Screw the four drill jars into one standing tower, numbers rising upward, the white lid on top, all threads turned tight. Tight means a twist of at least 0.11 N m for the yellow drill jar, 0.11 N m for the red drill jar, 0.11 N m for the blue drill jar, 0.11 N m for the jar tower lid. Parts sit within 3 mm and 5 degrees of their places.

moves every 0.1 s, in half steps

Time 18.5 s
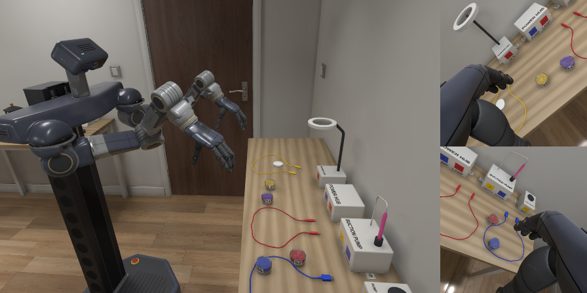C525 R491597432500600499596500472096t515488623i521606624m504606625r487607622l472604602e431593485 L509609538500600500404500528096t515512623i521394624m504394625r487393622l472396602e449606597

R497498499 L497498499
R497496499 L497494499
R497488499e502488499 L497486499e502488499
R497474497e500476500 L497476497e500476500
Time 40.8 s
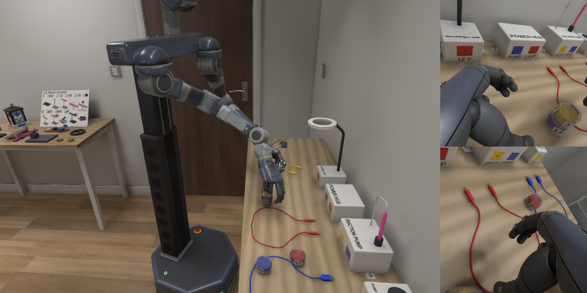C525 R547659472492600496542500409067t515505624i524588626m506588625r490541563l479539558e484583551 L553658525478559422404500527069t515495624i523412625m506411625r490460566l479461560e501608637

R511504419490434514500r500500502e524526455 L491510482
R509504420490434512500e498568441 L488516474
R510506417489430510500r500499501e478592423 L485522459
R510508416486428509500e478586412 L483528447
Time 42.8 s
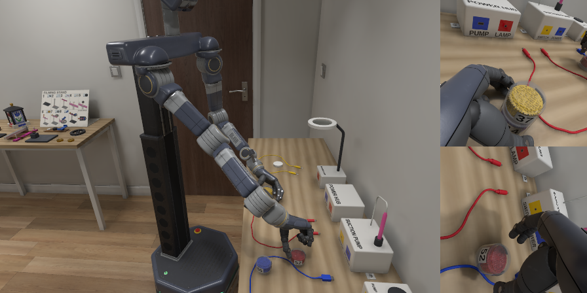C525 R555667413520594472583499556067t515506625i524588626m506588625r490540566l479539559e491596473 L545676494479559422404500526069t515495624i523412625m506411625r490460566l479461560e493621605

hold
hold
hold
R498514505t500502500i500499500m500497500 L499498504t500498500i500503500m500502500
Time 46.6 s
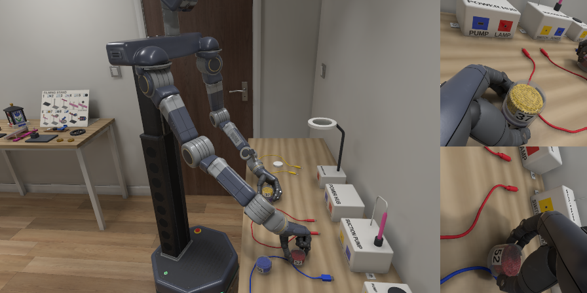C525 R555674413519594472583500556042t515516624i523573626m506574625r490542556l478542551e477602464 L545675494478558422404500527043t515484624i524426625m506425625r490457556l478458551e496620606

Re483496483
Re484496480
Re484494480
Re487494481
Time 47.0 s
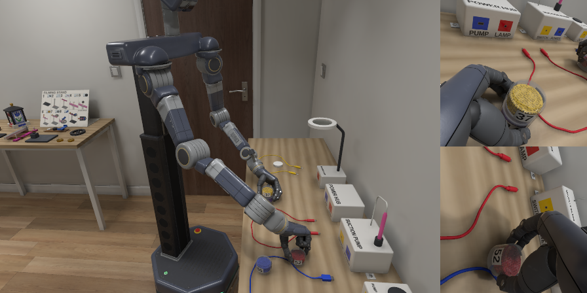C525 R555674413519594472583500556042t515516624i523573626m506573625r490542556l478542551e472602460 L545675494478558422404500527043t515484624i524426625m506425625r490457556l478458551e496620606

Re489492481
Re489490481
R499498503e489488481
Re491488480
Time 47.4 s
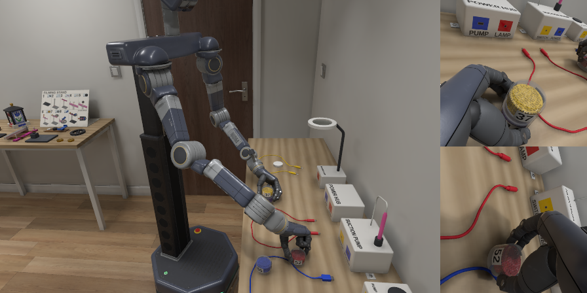C525 R555674413519594472583500556042t515516624i523573626m506573625r490542556l478542551e469600456 L545675494478558422404500527043t515484624i524426625m506425625r490457556l478458551e496620606

Re491488480
Re492486479
R498498505500498500500e495484481
R497492503498496501500e498482482 L497500503
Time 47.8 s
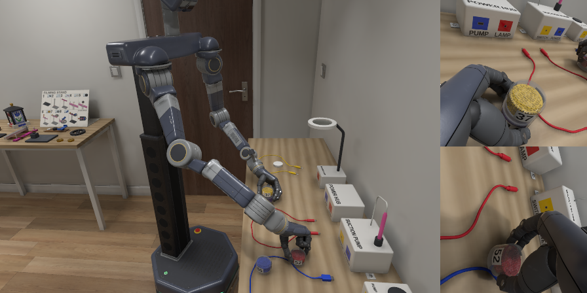C525 R555674413519594472583500556042t515516624i523573626m506573625r490542556l478542551e467598451 L545675494478558422404500527043t515484624i524426625m506425625r490457556l478458551e496621606

R497474503500486500500e500482483 L497502503
R498452505499472498500e504478482
R497426510499456498500e510468475 L497502503
R493416526500442500500e512462474 L497504503500502500500
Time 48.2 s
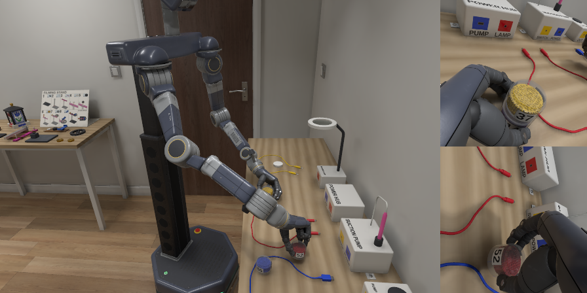C525 R555667414524594475573500568042t515516624i523573626m506573625r490542556l478542551e467593447 L545675494478558422404500527043t515484624i524426625m506425625r490457556l478458551e497620606

R485430565501430502500e505476483 L497504503500508500500
R480450603501422502500e502492493 L499502503502516499500
R480468620500420500500 L499504503502526499500
R480478626500418500500 L501504502501530502500
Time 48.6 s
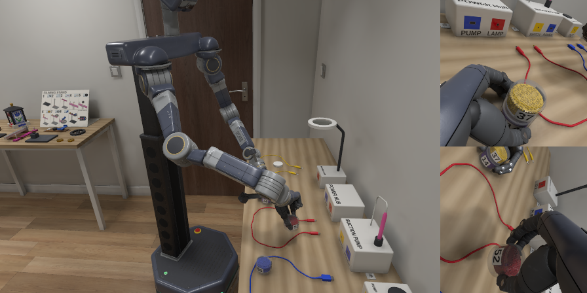C525 R552653433534594493521500598042t515516624i523573626m506573625r490542556l478542551e467590445 L544676494470558425408501538043t516484624i524426625m506425625r490457556l478458551e515615610

R481484628501418502500 L504504501501532502500
R481486628501420502500 L504504501503532501500
R480486626501420502500e543486514 L504502499502532499500
R480484626501418502500e553480517 L501502497500532500500
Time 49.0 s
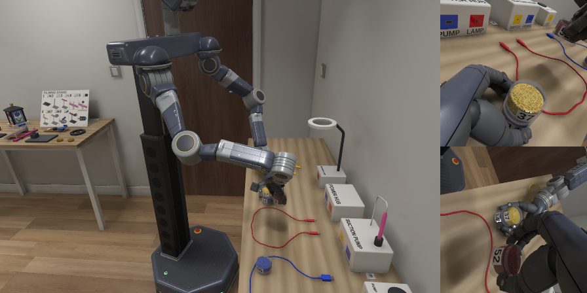C525 R548650462532594513461501592042t515516624i523573626m506573625r490542556l478542551e473590448 L545676494453558434419501558043t517484624i524426625m506426625r490457556l478458551e544594599

R482482626500418500500e561484527 L501502497501532502500e538448422
R485490623500422500500e562488537 L501502497503532501500t500470493i498516496m500514496
R487508603501432502500e563490543 L499502498502528499500e504480447
R490524576501446502500e556492548 L497500499502524499500e498494467
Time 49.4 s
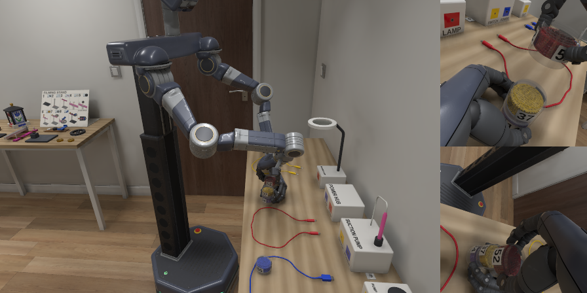C525 R544648488519594528417500555042t515516624i523573626m506573625r490542556l478542551e485587455 L546676494440558446434501575043t516484624i524426625m507426625r490457556l478458551e550586586

R494532543500462500500 L496502499503518501500
R497530516500476500500 L496502499502512499500
R496516501502488499500 L496502501
R497502499 L496502501500502500500
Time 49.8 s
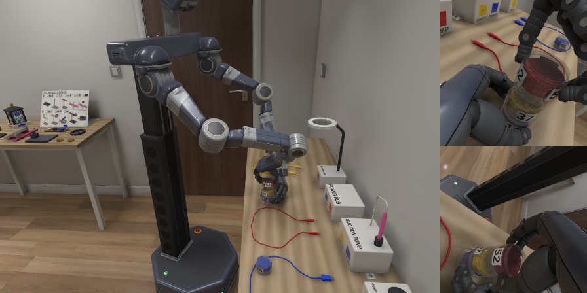C525 R543654493513594532407500536042t515516624i523573626m506573625r490542556l478542551e491587461 L545676494435559452441501581043t516484624i524426625m507426625r490457556l478458551e550585582

hold
R498498501
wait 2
R498500501
R497502499
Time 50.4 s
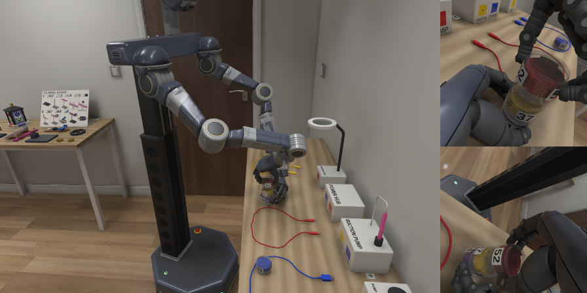C525 R544654493513594532407500537042t515516624i523573626m506573625r490542556l478542551e491587461 L546676494435558452441501581043t516484624i524426625m507426625r490457556l478458551e550585582

Rt501530493m500485495r500501500
hold
hold
R498502501498500501500 Lt499470492m500513496
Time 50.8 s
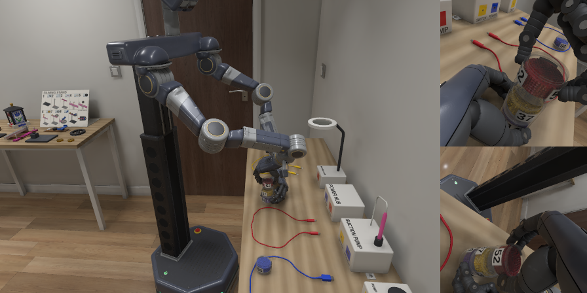C525 R543655493513594532407500537042t514516624i523573626m506573625r490543556l478542551e491587461 L546676494435558452441501581043t516484624i524426625m507426625r490457556l478458551e550585582

R498508501
R498510501
R497508503
R497506503
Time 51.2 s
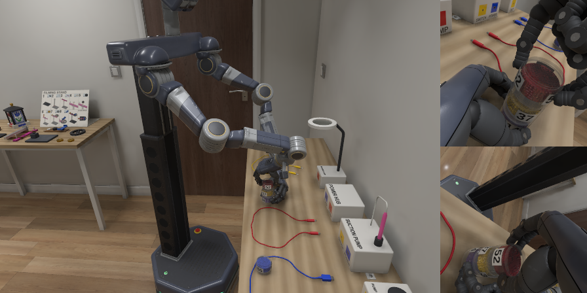C525 R543657493512594531407500537042t514516624i523573626m506573625r490543556l478542551e492587462 L545676494435558452441500581043t516484624i524426625m507426625r490457556l478458551e550585582

R498504501500506500500
R496502501500532500500 L497502503500494500500e497510514
R493500505499562498500 L495502504500490500500e496516529
R491502505499588498500 L495502504500486500500e493520534
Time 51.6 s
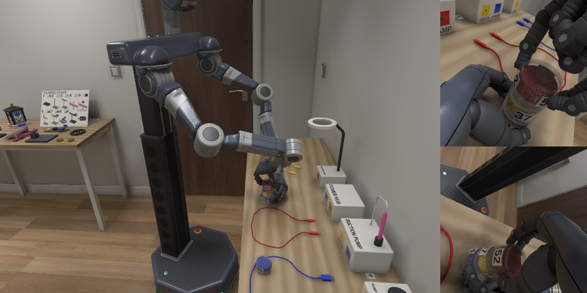C525 R543657493520594527418500558042t514516624i523572626m506573625r490543556l478542551e485591458 L545676494436558449438500578043t515484624i524426625m507425625r490457556l478458551e550587585

R493502505499604498500 L494502502499484498500
R494502507500610500500t504531493e377564496 L494504502499482498500
R498502507500610500500 L495504504500482500500t501471493
R500504506499610498500 L495504504500484500500
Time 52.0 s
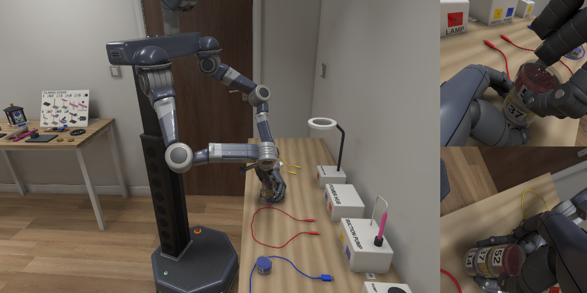C525 R543658494533594505484500599042t514516624i523573626m506574625r490543556l478542551e459605457 L545676494443558442429500570043t515484624i524426625m507425625r490457556l478458551e548591593

R502504506497610499500 L495502504500484500500
R504502505497608499500 L495502504500482500500
R506502504499604498500 L496502501500482500500
R507502502499596498500 L497504503499484498500
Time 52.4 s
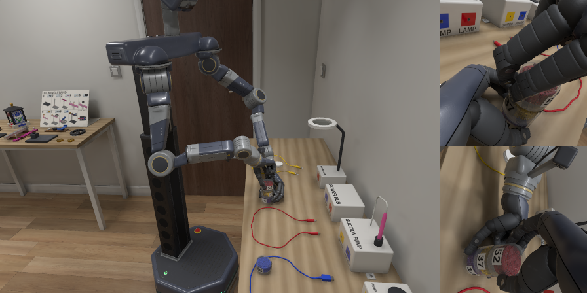C525 R544658495527594480560500580042t515516624i523573626m506574625r490543556l478542551e441618478 L545676494450558435421500561043t515484624i524426625m507425625r490457556l478458551e543596600

R506500500497590499500 L497504503499486498500
R506502500497586499500e499512566 L497502503502488499500
R506502498498582501500e515504522 L495502504502488499500
R505502496498580501500e533498490 L496504501500486500500
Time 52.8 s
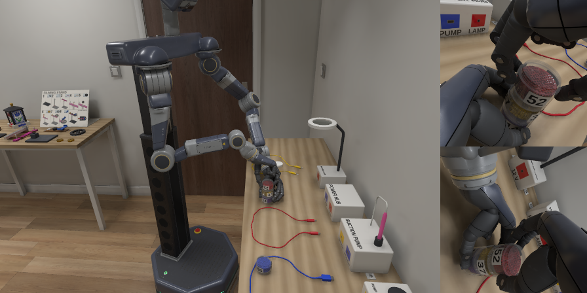C525 R545658495508594467596501527042t515516625i524573626m506573625r490543556l478542551e440621493 L545676494457558431415500553043t515483624i524426625m508425625r490457556l478458551e535603606

R505502496497580499500 L496504501500486500500
R505502496497584499500 L495502504499486498500t502471493
R506502493499588498500 L497502503499486498500
R505502492500598500500 L497502503500486500500
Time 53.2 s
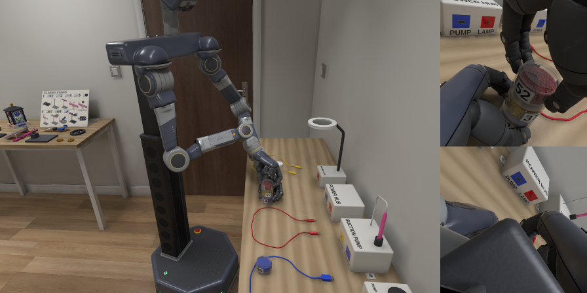C525 R545658494488594468594500465042t515515625i523572626m506573625r490543556l478542551e456619486 L545676494464558427410500544043t515484624i524426625m508425625r490457556l478458551e524610609

R505502492498606501500 L497502503500484500500
R505502490498610501500 L497502503500482500500
R501500491500610500500 L497502503502482499500
R500500494500598500500 L497502503502484499500
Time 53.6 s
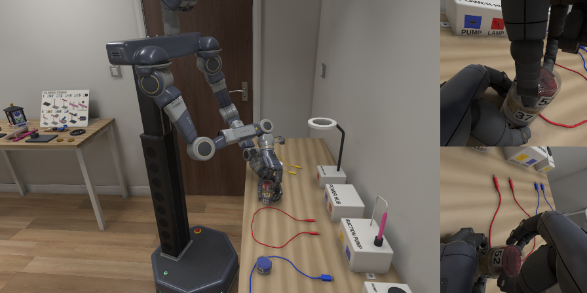C525 R545658493469594486539500408042t514515625i523572625m506573625r490543556l478542551e480610491 L545676494473558423406500533043t516483624i524426625m508425625r490457556l478458551e507618609

R498500494500580500500 L498502505500486500500
R497500497500550500500
hold
hold
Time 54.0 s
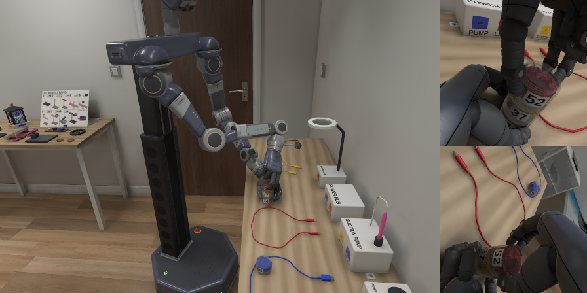C525 R545658493466594499501499400042t513515625i523572625m506573625r490543556l478542551e488605495 L545676494477558422404500528043t516483624i524426625m508425625r490457556l478458551e499620607

R498498501501498502500t504525495i499490498m500488496
R498498501501496502500t501510499i500496499m500495499 Lt502469492i497517496m498516495
R498498501500494500500t499499500i500501500m500501500
R498498501500488500500t499498500i500502500m500502500
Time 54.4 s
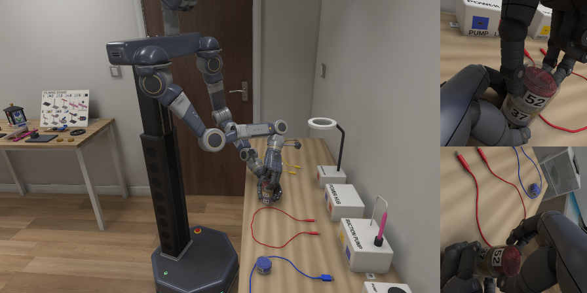C525 R545658493466594498504500400045t514514625i524573626m506574625r490543556l478542551e488605495 L545676494477558422404500528043t516484624i523426625m507425625r490457556l478458551e499620607

R497498503499462498500t499497500i500503500m500503500 L499502503502504499500
R497500503501434496500t500497500i500504500m500504500 L499502503502508499500
R495500504504412494500t500494500i500509500m500508500r500498504l500499503 L498504501500512500500
R495500504506398493500t501496500r500499503e398546459 L500504500500516500500
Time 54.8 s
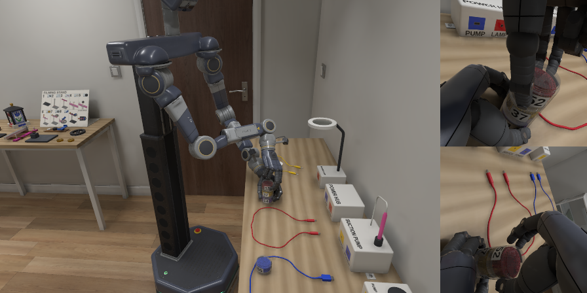C525 R545658493470595487539500408052t514510625i524577626m506578626r490543556l478542551e476612490 L545676494475558423405501532043t516484624i523426625m506425625r490457556l478458551e506618609

R494500507506392493500t501499500r500497504l501497504 L498502501501518502500
R492500507507394495500t501502500r500499505l501499504 L500502500503518501500
R491498505507402495500t501503500l500499504 L499504498502516499500
R492498503508410497500r500501503 L497504499500514500500
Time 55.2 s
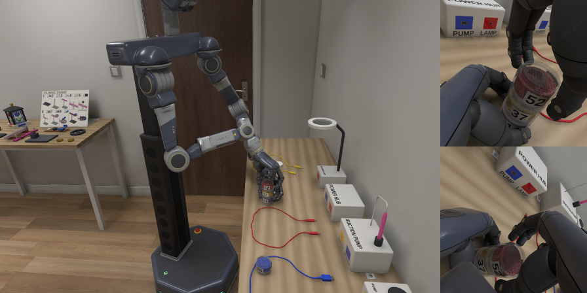C525 R545658494492597476596501471059t515509625i524583626m506583625r490540563l479539557e450620488 L545676494465558427410501544043t516484624i523426625m506425625r490457556l478458551e523611610

R496500499506414500500r500500502l500500502e444506521 L498504501501514502500
R497500499506414500500r500500502e471498489 L500504500503514501500
R495500498506414500500e492494460 L500502500503514501500
R492500496507408502500 L499504498501514502500
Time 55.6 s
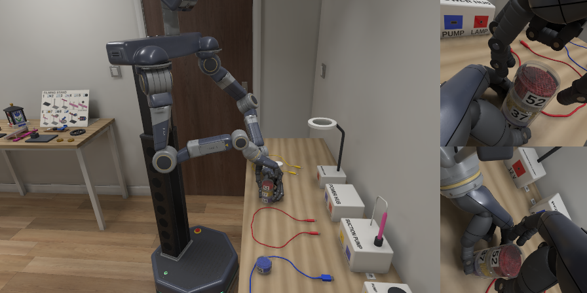C525 R545658495507598481594501535058t515510625i524583626m506583625r490540566l478539559e442621488 L545676494457558431415501553043t516484624i523426625m506425625r490457556l478458551e536603606

R492502496507402506500 L499504498500516500500
R492502496507400508500e558452379 L497504499502516499500t501468492
R493500494505400509500 L497502499502516499500
R495498491503398509500 L497502499503516501500
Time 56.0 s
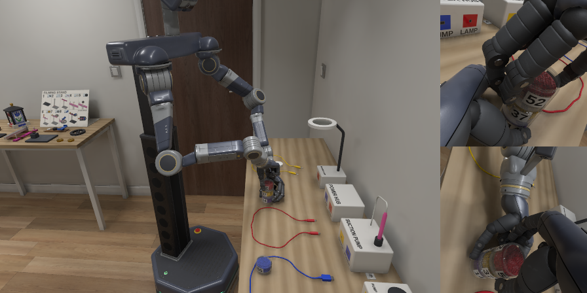C525 R544658495512599491553501585058t515510625i524583626m506583625r490540566l478539559e453612465 L545676494451558435421501561043t516484624i523426625m506425625r490457556l478458551e544595600

R496498495504394511500 L498504501501516502500
R499496496502392512500 L498502501500518500500
R501494497500390511500 L498502501502518499500
R502494499497390510500 L497502499502518499500
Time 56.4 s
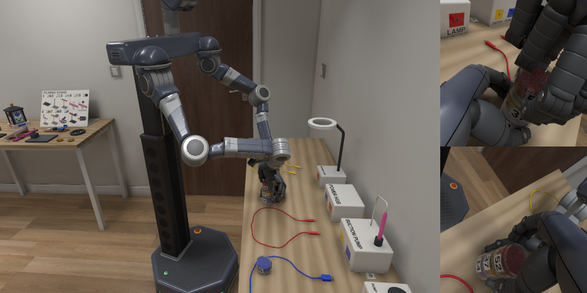C525 R543658494506600501466501594058t515510625i524583626m506583625r490540566l478539559e479597459 L545676494442558443430501572043t516484624i523426625m506425625r490457556l478458551e548590592

R500496500496392508500e617430551 L497502499500518500500t500468492i499517496
R500498500496400506500 L498502501500516500500m500515496e499496468
R499498498495412504500 L498502501502514499500
R497498499494438502500 L496502501502510499500
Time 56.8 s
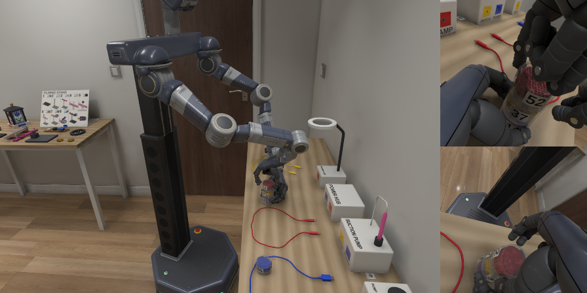C525 R544658493500600501411500545058t515510625i524583626m506583625r490540566l478539559e499585471 L546676494436558450439501579043t516484624i524426625m507425625r490457556l478458551e549587586

R497498499496472501500
L496502499500502500500
hold
L496502501
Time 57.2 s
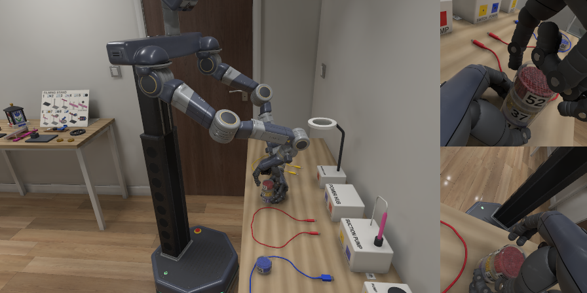C525 R544658493500600499406500533058t515510625i524583626m506583625r490540566l478539559e501583473 L546676494435558452441501580043t515484624i524426625m507425625r490457556l478458551e549587585

R499498503t500504500i500495500m501495500
R501498504500504500500
Rt500504500i500495500m500495500
R499500503502504499500t500504500i500495500m500495500
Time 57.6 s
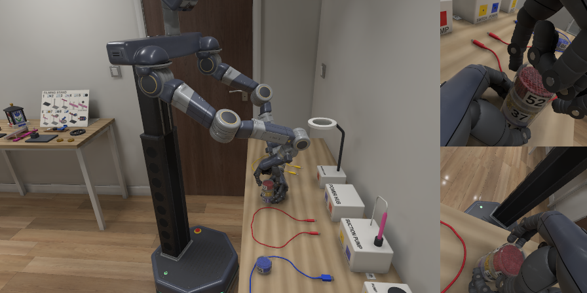C525 R544658494499600499406500535049t515514625i524578626m506578625r490540566l478539559e501583474 L546676494435558452441501580043t516484624i524426625m507425625r490457556l478458551e549587585

R498500501502504499500t500504500i500494500m500495500
Rt499499500i500494500m500495500
Rt500503499i500498499m500498499
Rt500511498i499496499m500496498r500500498l500500499
Rt501519497i499493499m500493498r500500497l501500497
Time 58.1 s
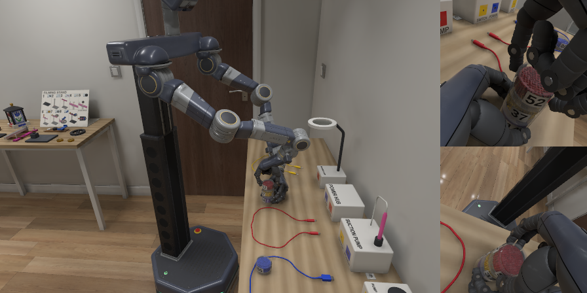C525 R544658494500600500407500537046t515514624i524574625m506575625r490540566l478539559e501583474 L546676494435558452441501580043t515484624i524426625m507425625r490457556l478458551e549587584

R498498501497518499500t501520497i499491499m500491498 L496502501500498500500e496508508
R496498501497548499500i499490498m499490498r500500497l501501497 L494502502500494500500e496514518
R496500501500576500500t502519497i499489498r500500497 L494502502500488500500e493516526
R498500501501596497500l500500498 L494504502500484500500
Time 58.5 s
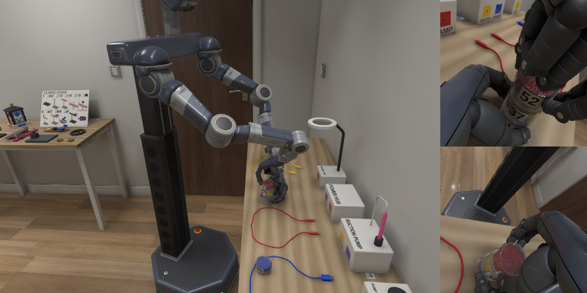C525 R544658494499600499424500565043t515516624i524574625m506575625r491540561l479540555e496587468 L546676494437558449437500578043t515484624i524426625m507425625r490457556l478458551e549589589

R498500501501606497500r500500497l500500498e415548442 L492504503500484500500
R498500501500610500500 L492502503502484499500
R499500498500610500500r499501497l500501498 L492504503502482499500
R499500498499610498500e392560491 L492504503500482500500
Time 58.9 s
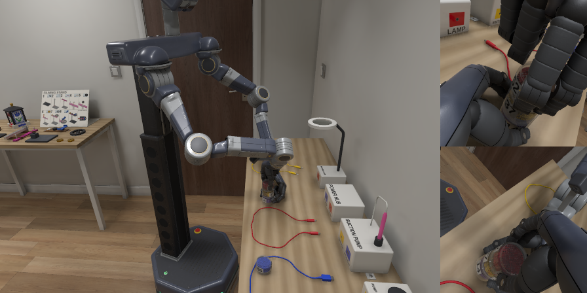C525 R545658494500600500496500600043t516516624i524574625m506575625r490541558l479540553e475599458 L545675494444559441428500569043t515483624i524426625m507425625r490457556l478458551e546592596

R500502500497610499500 L493504505499482498500
R500502500498610501500m500490497r500501499l500501499 L493504505499482498500
R499502498500608500500 L493504505500484500500
R501500497499608498500 L495504504500484500500
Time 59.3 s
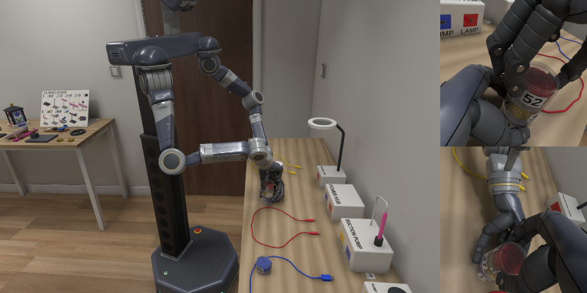C525 R545658494499600500571501570043t517516625i524574625m506574625r490542557l478542552e452612465 L545675494452558435420500559043t515483624i524426625m507425626r490457556l478458551e540599603

R501500497497608499500t499520496r500501499l500500499 L495504504500482500500
R501500497498608501500 L495504504500482500500
R501498497499604498500 L495504504500484500500
R501500497497598499500e500512564 L495504504502484499500
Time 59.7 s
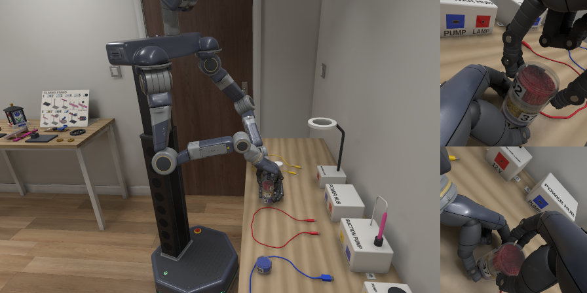C525 R545658494500600501600500497043t516516624i524573625m506574625r490543556l478542551e443620486 L545675494460558429413500549043t515483624i524426625m507425626r490457556l478458551e529607608

R499500496498596501500e521504533 L494504502501484497500
R499500496498596501500e543498501 L494504502499486498500
R499500496498596501500 L495504504500486500500
R499500496498600501500 L495504504500484500500
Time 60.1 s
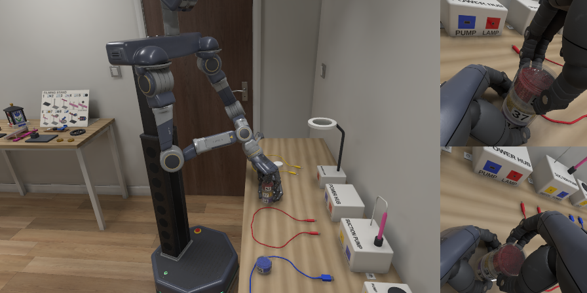C525 R545658494500600501573501432043t515516624i524573625m506574625r490543556l478542551e450620489 L545675494468558425408500539043t515483624i524426625m507425626r490457556l478458551e516614610

R499500496498606501500 L497504503502482499500
R499498498496600501500 L497502503502484499500t502469492m499516495
R500498500496584501500 L497502503500486500500
R500498500499552503500
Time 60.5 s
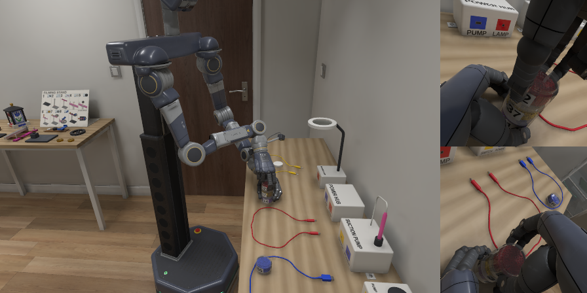C525 R545659493501600499510499400043t514515624i524573625m506574625r490543556l478542551e470615489 L545676494477558422404500529043t515483624i524426625m507425626r490457556l478458551e500620607

R498498501501520502500t503521496i499492498m500492498
hold
hold
Rt503518497i499493498m500492498
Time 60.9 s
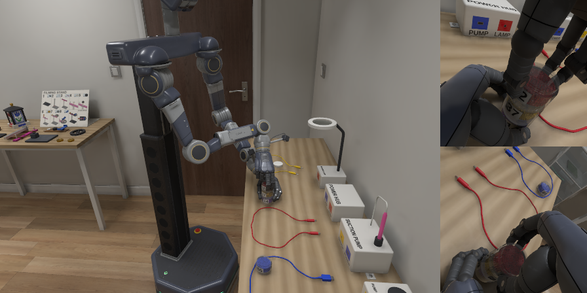C525 R544659493500600500501500400043t514515624i524573625m506574625r490543556l478542551e472614490 L545676494477558422404500528043t515483624i524426625m507425626r490457556l478458551e499620607

R500498500498496501500t501507499i499497499m500497499
R500496500498492501500t500499500i500501500m500501500
R500496500500486500500t499498500i500502500m500502500
R500498500500464500500t499498500i500503500m500503500 L499502503502504499500
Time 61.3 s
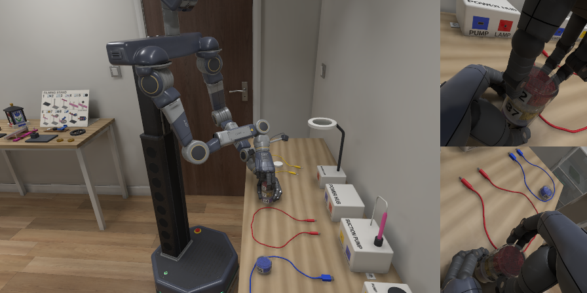C525 R545658493500600499505499400046t514513624i524574625m506575625r490543556l478542551e471615489 L545676494478558422404500528043t515483624i524426625m507425626r490457556l478458551e498620607

R497500499500436500500t500497500i500504500m500504500 L499502503502510499500
R497500499501412502500t500495500i500508500m500507500r500500503l500499503 L499504503500514500500
R498500501501398502500t501496500r500499504 L500502500500516500500
R499500503500400500500t501498500r500497504l501498506 L500502500500516500500
